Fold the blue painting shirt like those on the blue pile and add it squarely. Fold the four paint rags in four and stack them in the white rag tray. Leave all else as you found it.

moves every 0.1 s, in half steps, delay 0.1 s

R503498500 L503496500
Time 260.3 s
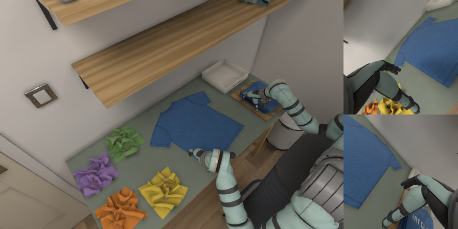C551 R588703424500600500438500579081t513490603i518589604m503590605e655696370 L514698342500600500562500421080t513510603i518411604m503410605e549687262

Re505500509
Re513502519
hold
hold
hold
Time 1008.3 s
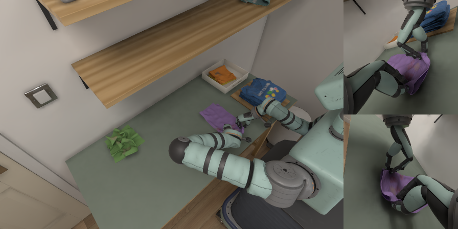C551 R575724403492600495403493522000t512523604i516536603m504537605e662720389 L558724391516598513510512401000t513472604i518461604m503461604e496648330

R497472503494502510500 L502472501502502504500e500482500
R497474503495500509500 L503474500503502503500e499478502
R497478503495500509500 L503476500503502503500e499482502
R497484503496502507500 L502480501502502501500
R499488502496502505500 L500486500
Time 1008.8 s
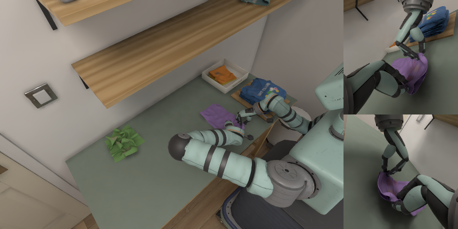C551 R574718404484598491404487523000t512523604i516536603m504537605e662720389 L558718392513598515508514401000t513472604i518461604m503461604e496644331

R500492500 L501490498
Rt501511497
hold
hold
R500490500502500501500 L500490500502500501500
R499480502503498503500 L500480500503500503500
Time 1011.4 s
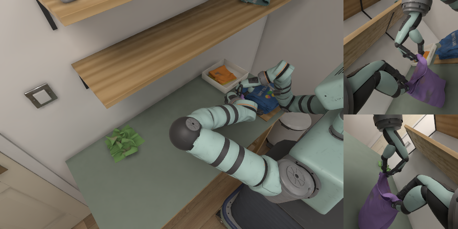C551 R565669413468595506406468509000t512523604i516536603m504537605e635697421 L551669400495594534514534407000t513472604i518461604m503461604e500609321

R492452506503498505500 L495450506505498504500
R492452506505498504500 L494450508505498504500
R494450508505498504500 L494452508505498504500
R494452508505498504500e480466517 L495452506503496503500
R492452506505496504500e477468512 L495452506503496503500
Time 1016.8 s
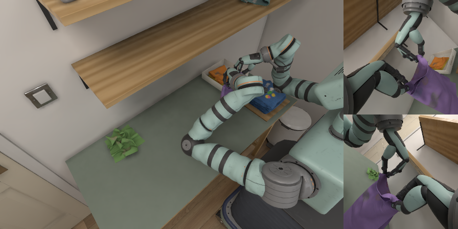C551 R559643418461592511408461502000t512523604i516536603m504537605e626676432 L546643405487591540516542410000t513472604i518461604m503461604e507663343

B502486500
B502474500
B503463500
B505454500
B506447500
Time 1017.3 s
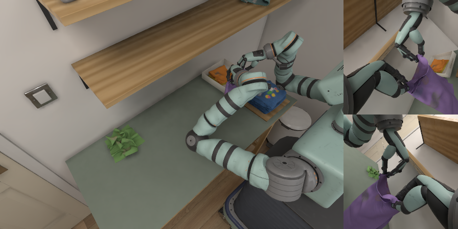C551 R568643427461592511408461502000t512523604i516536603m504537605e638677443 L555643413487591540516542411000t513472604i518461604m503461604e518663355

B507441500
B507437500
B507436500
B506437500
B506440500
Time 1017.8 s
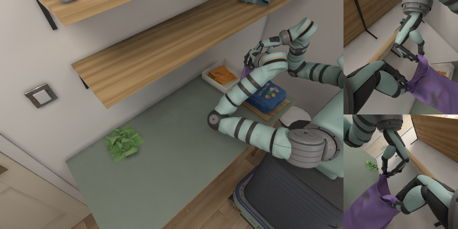C551 R593643451461592511408461502000t512523604i516536603m504537605e662676467 L579643438487591540516542410000t513472604i518461604m503461604e543663378

B506445500
B505452500
B504461500
B503472500
B502483500
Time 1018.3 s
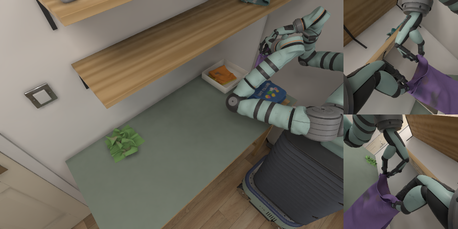C551 R613643471461591510408460502000t512523604i516536603m504537605e679676484 L599643457487591540516541410000t513472604i518461604m503461604e560663395

hold
hold
hold
hold
R506498502500500500500
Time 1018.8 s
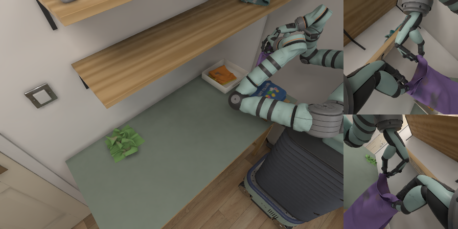C551 R613643471461592511408461502000t512523604i516536603m504537605e680676485 L600643457487591540516542411000t513472604i518461604m503461604e561663396

hold
hold
hold
hold
hold
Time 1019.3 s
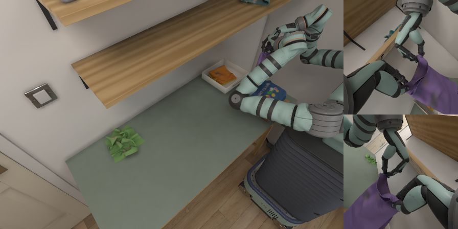C551 R614643472461592511408461502000t512523604i516536603m504537605e680676485 L601643458487591540516542410000t513472604i518461604m503461604e561663396

hold
hold
hold
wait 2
R501498498502500501500 L500498500502500501500
R500498500505502504500 L499498502505502504500
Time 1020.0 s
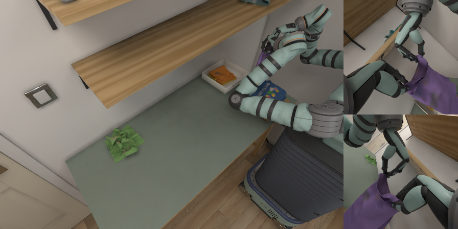C551 R614643472461592511408461502000t512523604i516536603m504537605e680677485 L600643458487591540516542411000t513472604i518461604m503461604e561663396

R497498503508504506500 L496498505508504506500
R496498505509504508500 L492500506509504508500
R493502505511504509500 L489504509511506509500
R491504508511506509500 L487504513512506510500e515546492
R487504510512506510500 L484504516514504512500
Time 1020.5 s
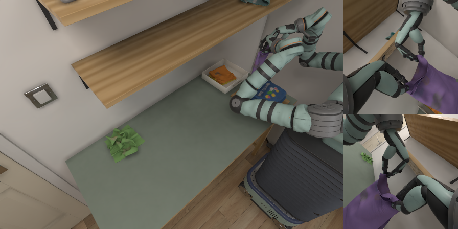C551 R612644474456587519411454502000t512523604i516536603m504537605e679682481 L598644461483586548509549414000t513472604i518461604m503461604e564673395

R487506513512506510500e486534467 L483506517514504512500
R486506514512506510500e490534468 L482508516512506510500
R484508516512506510500e499530473 L480508517512506510500
R484508516512506510500e504528477 L480510520512506510500
R483508517512506510500 L480512520512506510500
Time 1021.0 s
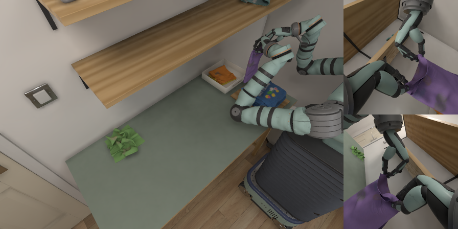C551 R607646479449580531416446501000t512523604i516536603m504537605e677690474 L592646467477578558499560420000t513472604i518461604m503461604e564680389

R480512520511506509500e518518497 L475514523511508509500
R476516522512508507500e528510508 L473514527510508506500
R474520525512510507500e523514501 L471518531510510506500
R473522527509510508500 L470518532510510506500
R471520525508508506500 L469518531509508505500
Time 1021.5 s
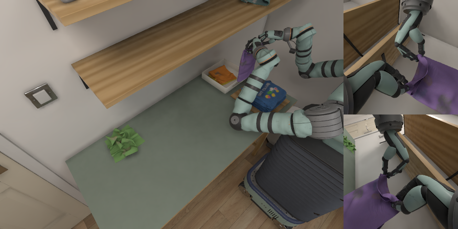C551 R600651486446572543420439501000t512523604i516536603m504537605e682695473 L584651475476570567488566426000t513472604i518461604m503461604e562685381

R470516527506508505500 L468516528506508505500
R471516528503508503500 L470512530502506501500
R473514529497506500500 L470512532498506499500
R474510528496504499500 L473510529497506497500
R478508523497504497500 L475508526497504497500
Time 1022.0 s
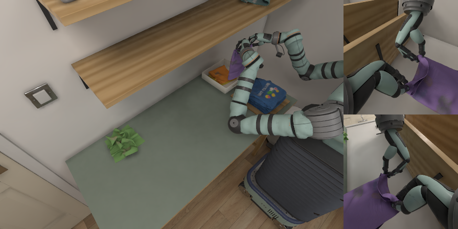C551 R591657494447570548422438506000t512523604i516536603m504537605e680694472 L575656484479568570482568429000t513472604i518461604m503461604e560683380

R483504517498504499500 L482504519
R490502512498502499500 L490502512498502499500
R496498505 L496500505
hold
hold
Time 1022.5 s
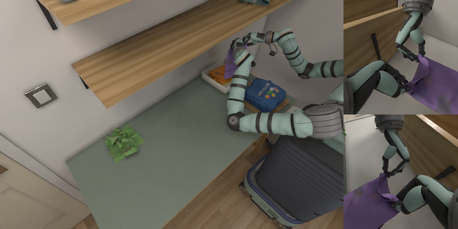C551 R587658498450572548421439508000t512523604i516536603m504537605e679693472 L571658488482570569482567428000t513472604i518461604m503461604e559681380

hold
L503496500
hold
hold
R504496498
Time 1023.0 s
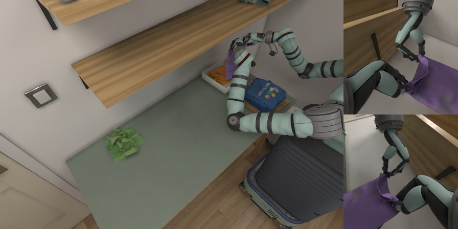C551 R587658498450572548421439508000t512523604i516536603m504537605e679693472 L571658488482570569482567428000t513472604i518461604m503461604e559681380

hold
hold
hold
hold
hold
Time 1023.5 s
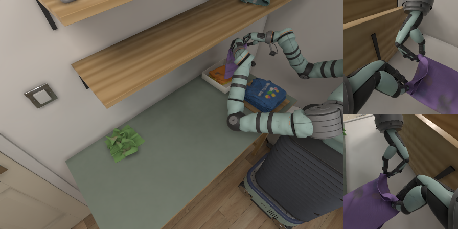C551 R588658498450572548421439508000t512523604i516536603m504537605e679693472 L571658488482570569482567428000t513472604i518461604m503461604e559681380

hold
hold
hold
hold
hold
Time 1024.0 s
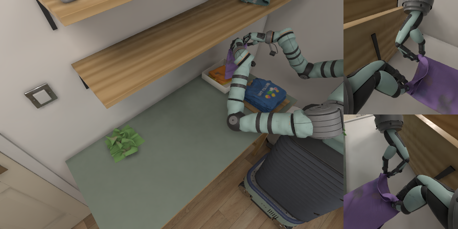C551 R588658498450572548421439508000t512523604i516536603m504537605e679693473 L571658488482570569482567428000t513472604i518461604m503461604e559681380

hold
hold
hold
hold
hold
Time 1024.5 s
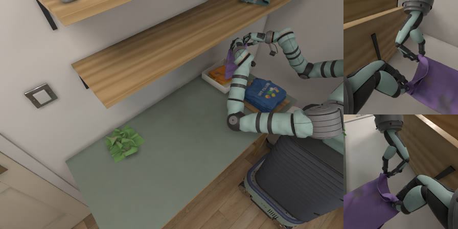C551 R588658498450572548421439508000t512523604i516536603m504537605e679693472 L571658488482570569482567428000t513472604i518461604m503461604e559681380

hold
hold
hold
hold
hold
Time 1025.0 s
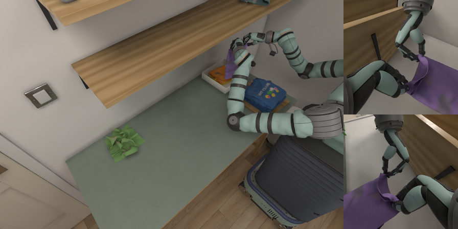C551 R588658498450572548421439508000t512523604i516536603m504537605e679693472 L571658488482570569482567428000t513472604i518461604m503461604e559681380

R497502497 L497502497
R491508498 L490506497500498500500
R484512500497498500500 L484512497498496499500
R480516502497496500500 L483516499498496499500
R482520506498496499500 L485518506497496500500
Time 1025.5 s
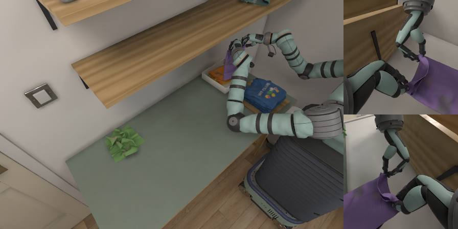C551 R585661498449572547421439508000t512523604i516536603m504537605e678693472 L568660488481570568483566427000t513472604i518461604m503461604e559682379

R486522514498496499500 L487520513497496500500
R486520520498496499500 L487522518498496499500
R488520521497496500500 L486522520498498499500
R486522522497496500500 L486522520498498499500
R485522524498498499500 L485522521498496499500
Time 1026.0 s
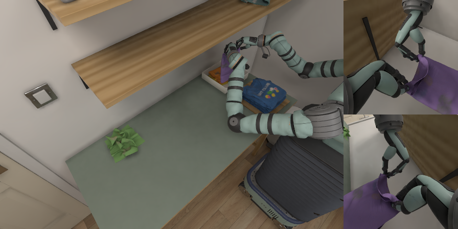C551 R580668502448574543420440506000t512523604i516536603m504537605e679692473 L563667492480572566486565425000t513472604i518461604m503461604e561683381

R485520524498498499500 L486520522497496500500
R485520524498498499500 L486520522496498499500
R486518522497498497500 L485520521497498497500
R486518522 L486520520498498499500
R486520522497498500500 L488520521498498499500
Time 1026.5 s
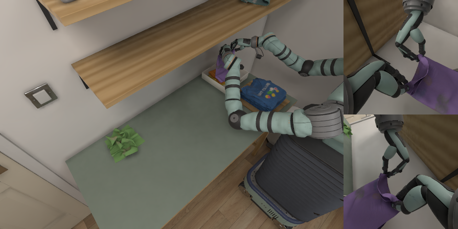C551 R575674509449576540419442506000t512523604i516536603m504537605e678689475 L558674499479574564489563423000t513472604i518461604m503461604e562682385

R486520522496498499500 L489520522497498497500
R485518524497498497500 L486520522497498497500
R487520525497498497500 L486518522496498499500
R488520524497498497500 L489518522496498499500
R488520524497498497500 L489520522497498497500
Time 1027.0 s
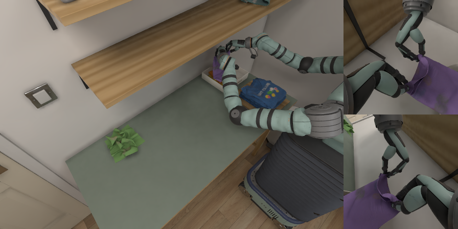C551 R570681516450578537417444506000t512523604i516536603m504537605e676685477 L554681505480577561492561421000t513472604i518461604m503461604e564679390

R486518522 L488520521497496497500
R486520522497498497500 L488520521497496497500
R486520522495496496500 L488520521497498497500
R486520522495498496500 L488520521495498496500
R488520521495498496500 L490520521494498498500
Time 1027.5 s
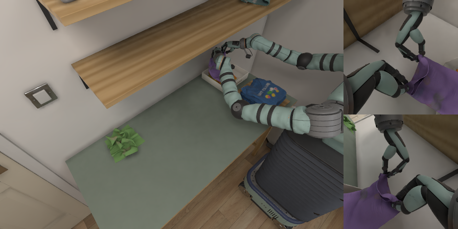C551 R565688523451581533416447506000t512523604i516536603m504537605e671678479 L550688512481579558495558419000t513472604i518461604m503461604e567675396

R490520521494498498500 L489520519494496498500
R490518521496498499500 L490520518
R492514519497498497500 L494516516497498497500
R495510512 L494510510497498497500
R499508504497500497500 L498506506497498497500
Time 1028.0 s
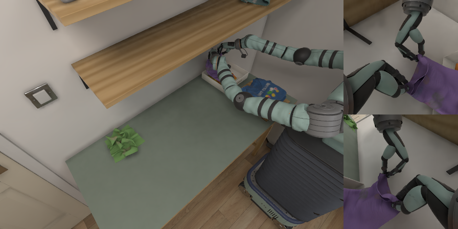C551 R562694530453583528414449507000t512523604i516536603m504537605e664669478 L546694518482582554499555416000t513472604i518461604m503461604e571670404

R503504500495500496500 L503502500497498497500
R506500492494500495500 L508504494493500496500
R512502486491500492500 L512504489490500494500
R514506486489500491500 L514506486489500491500
R517508483486500488500 L515510482486500488500
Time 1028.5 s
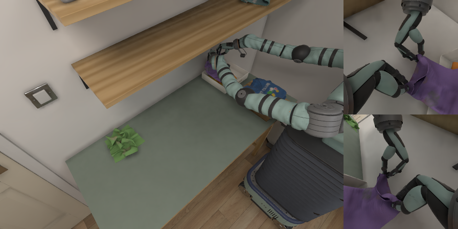C551 R562697529457587523412454509000t512523604i516536603m504537605e662666477 L547697517486586549502549413000t513472604i518461604m503461604e572669405

R520508480485500487500 L518510481483500489500
R520510480483500486500 L520510480482500487500
R522510480482500487500 L518508479483500486500
R522508477483500489500 L519508477485500487500
R523510475485500487500 L521510475483500489500
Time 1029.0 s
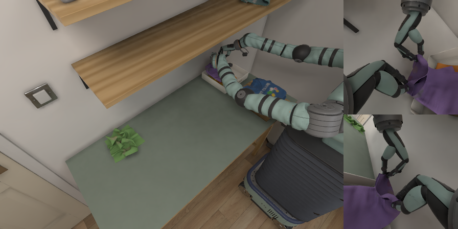C551 R567701525468594509407467516000t512523604i516536603m504537604e664668478 L552701513497594535507535407000t513472604i518461604m503461604e571669404

R522508474485500487500m500497499 L521508475483500489500
R519506477485500490500 L518506476485500490500
R517504480488500493500 L514504480489500491500
R513502485492500494500 L512502486492500494500
R508498491 L508498491
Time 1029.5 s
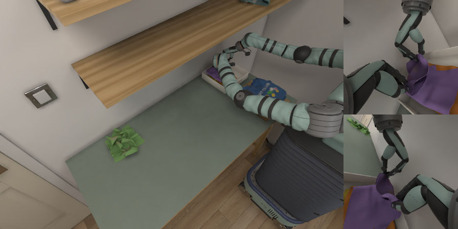C551 R572704519478597497404479519000t512523604i516536603m504536605e666670479 L556704507506597523510522403000t513472604i518461604m503461604e570670403

L505496494
hold
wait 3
R504496495
R505494494 L503494497
hold
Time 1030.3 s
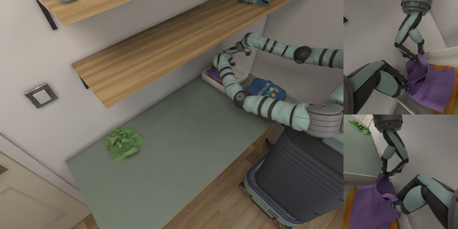C551 R572704519479598496404480519000t512523604i516536603m504536605e667670479 L557704507507597522510521403000t513472604i518461604m503461604e570670402

hold
hold
R503494497503500503500 L503494497502502501500
R503492497505500504500 L501492498505502504500
R503490497508500506500 L501488498509500505500
R500486497509502508500 L501486498510500506500
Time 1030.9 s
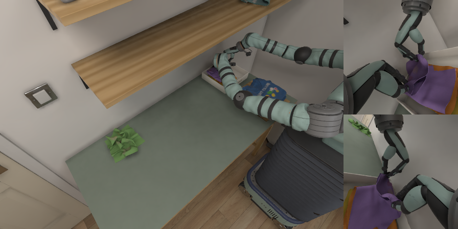C551 R572703519477597499404477519000t512523604i516536603m504536605e668672480 L557703507505597524509524403000t513472604i518461604m503461604e569671401

R500480497511502509500 L500482497512502510500
R503478497512502510500 L500478497512502510500
R504476495515502510500 L501476498514502509500
R504476495515502510500 L503474497515502510500
R502472494512502510500 L501474496515502510500
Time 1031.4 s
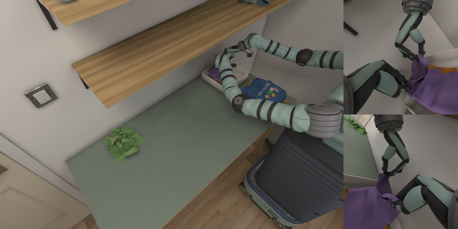C551 R572698519468594511407467517000t512523604i516536603m504536605e673677481 L556698508497593535505536407000t513472604i518461604m503461604e566673397

R502472494512502510500 L502472494514502509500
R502470494515502510500 L502470494514502509500
R504468493515502510500 L504468493514504509500
R507464488512502510500 L509462489514504509500
R511458483512504510500 L512458486515504510500
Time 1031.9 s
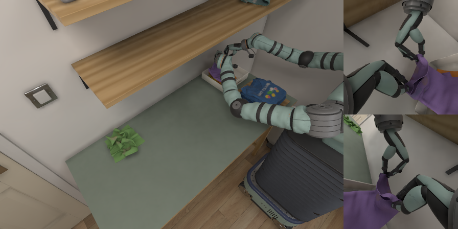C551 R572691518460588523411456514000t512523604i516536603m504536605e677680481 L556690507490587547499548412000t513472604i518461604m503461604e564675393

R514456480514504509500 L513456482515502510500
R516454477514502509500 L514454480514502509500
R518454476515502510500 L514454478514504509500
R516456474515504510500 L515454476514504509500
R516458474512504507500 L516456477512504507500
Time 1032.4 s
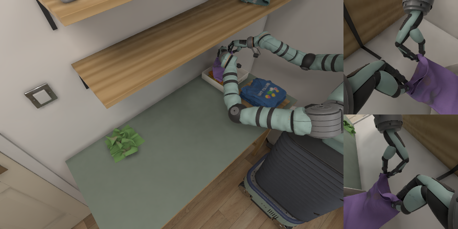C551 R575679513452580536416446510000t512523604i516536603m504537605e682685481 L559678502484579559491558419000t513472604i518461604m503461604e561678387

R518458476510504506500 L516458477509504508500
R519456474508504506500 L518454479508504506500
R519456471506504505500 L519454477507504504500
R520458470506504502500 L520458473507504504500
R521462468506504502500 L522460471507506504500
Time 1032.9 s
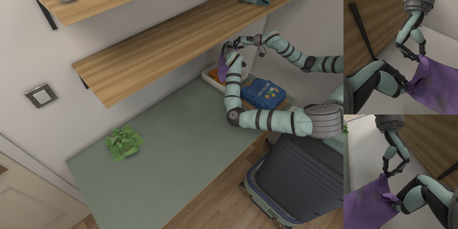C551 R580667506450574544420441509000t512523604i516536603m504537605e682687479 L563667497481573566485564425000t513472604i518461604m503461604e559678383

R523470467506504502500 L523466470506506502500
R525476467503504503500 L524474468503504503500
R525482467 L524482468502504501500
R524488468502502501500 L523488470
R519492474 L521492475
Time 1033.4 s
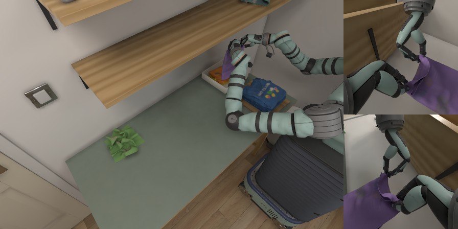C551 R586661498450572548422439510000t512523604i516536603m504537605e683691477 L569660488483570569481567428000t513472604i518461604m503461604e557678378

R515496482 L515494482500502500500
R509496489 L509496489
hold
hold
hold
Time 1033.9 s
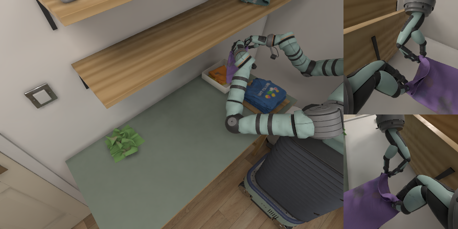C551 R589661495450572549422439510000t512523604i516536603m504537605e684692476 L572659485483570569480567428000t513472604i518461604m503461604e556679376

hold
hold
hold
hold
hold
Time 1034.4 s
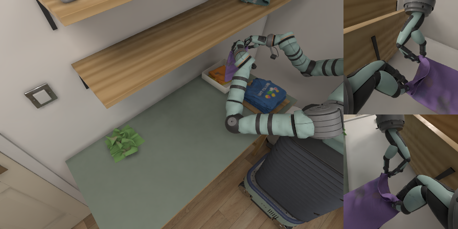C551 R589661495450572549422439510000t512523604i516536603m504537605e684692476 L572659485483570569480567428000t513472604i518461604m503461604e556679376

hold
hold
hold
hold
hold
